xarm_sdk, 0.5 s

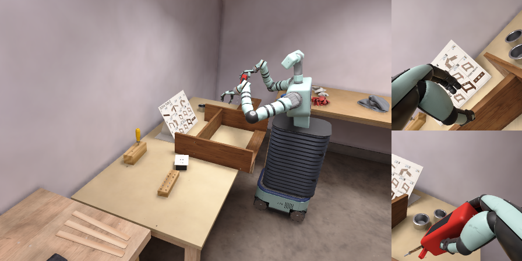R 531 -186 1052, 18 45 -88, 98 -6 17, 37, tips 12 15 105, 18 64 105, 3 63 105. L 562 201 984, 22 0 -97, -97 0 -22, 42, tips 13 -12 105, 17 -66 105, 4 -66 105. Base. Camera 27 2137 1787, 33 -82 -47, -92 -39 4
right.set_servo_cartesian([530.6, -186.3, 1052.1, 169.2, -26.9, 91.2])
right.set_gripper_position(385)
right.move_thumb(12.2, 14.6, 104.7)
right.move_index(17.8, 63.9, 105.1)
right.move_middle(3.2, 63.5, 105.2)
left.set_servo_cartesian([561.7, 201.3, 983.6, -167.1, 0.0, -90.0])
left.set_gripper_position(442)
left.move_thumb(12.9, -11.8, 104.6)
left.move_index(17.3, -66.2, 105.2)
left.move_middle(3.7, -66.5, 104.9)
base.move(0.0, 0.0, 0.0)

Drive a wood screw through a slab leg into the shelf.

right.set_servo_cartesian([558.6, -176.4, 998.4, 169.5, -48.4, 92.1])
right.set_gripper_position(231)
right.move_thumb(15.2, 43.6, 95.7)
right.move_index(17.6, 54.0, 103.3)
right.move_middle(3.8, 49.4, 100.6)
left.set_servo_cartesian([581.7, 187.0, 959.7, -168.5, -0.3, -90.0])
left.set_gripper_position(447)
left.move_thumb(12.7, -11.2, 104.5)
left.move_index(17.3, -66.3, 105.1)
left.move_middle(3.6, -65.7, 105.2)
base.move(-0.1, -0.1, 0.0)
